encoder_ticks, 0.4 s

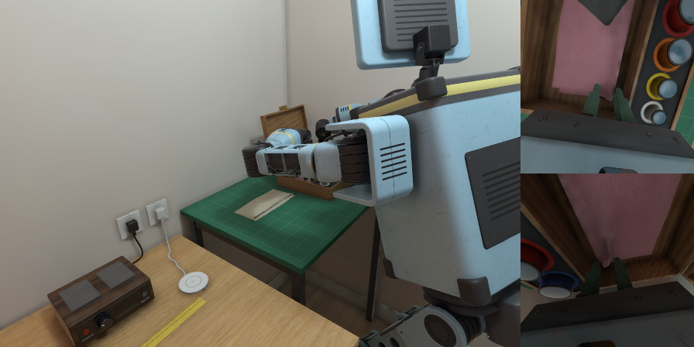R joints 119 6 -122 58 -87 77 -61, 637 -143 899, 14 -34 -93, 92 39 0, 24. L joints 100 24 -85 87 -100 71 -5, 555 38 903, 12 -29 -95, -92 -39 0, 24. Torso joints 442. Base. Camera -427 718 1411, 84 -38 -37, -44 -90 -6
3401,2112,658,2707,1060,2925,1354,24,3182,2317,1084,3034,909,2855,1995,24,442,0,0,2048

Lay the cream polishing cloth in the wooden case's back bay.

3441,2096,695,2711,1098,2979,1354,28,3222,2369,1111,3097,947,2907,2004,28,442,0,0,2048
